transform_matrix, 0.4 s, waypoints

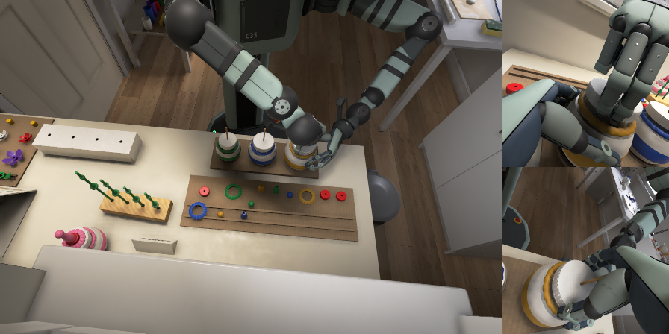R 465 38 862, -1 -1 -100, -59 81 -1, 62, tips 12 2 105, 20 77 105, 5 77 105, -8 34 51. L 470 50 818, -16 -94 -31, -98 18 -1, 81, tips 13 13 102, 17 -84 106, 3 -85 106, -10 -86 103. Base. Camera 817 -226 1478, -45 14 -88, 25 97 2
right matrix: -0.810 -0.586 -0.007 0.465 -0.586 0.810 -0.014 0.038 0.014 -0.008 -1.000 0.862; gripper: 0.062; thumb: 0.012 0.002 0.105; index: 0.020 0.077 0.105; middle: 0.005 0.077 0.105; ring: -0.008 0.034 0.051
left matrix: -0.068 -0.984 -0.162 0.470 -0.307 0.175 -0.935 0.050 0.949 -0.014 -0.314 0.818; gripper: 0.081; thumb: 0.013 0.013 0.102; index: 0.017 -0.084 0.106; middle: 0.003 -0.085 0.106; ring: -0.010 -0.086 0.103
base: 0.000 0.000 0.000

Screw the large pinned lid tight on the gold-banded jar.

right matrix: -0.974 0.225 -0.012 0.464 0.226 0.974 -0.011 0.038 0.009 -0.013 -1.000 0.861; gripper: 0.049; thumb: 0.013 0.020 0.105; index: 0.019 0.068 0.105; middle: 0.005 0.068 0.104; ring: -0.008 0.034 0.048
left matrix: -0.067 -0.982 -0.175 0.470 -0.312 0.188 -0.931 0.049 0.948 -0.008 -0.319 0.817; gripper: 0.071; thumb: 0.013 -0.037 0.103; index: 0.016 -0.063 0.109; middle: 0.004 -0.072 0.106; ring: -0.009 -0.081 0.104
base: 0.000 0.000 -0.001
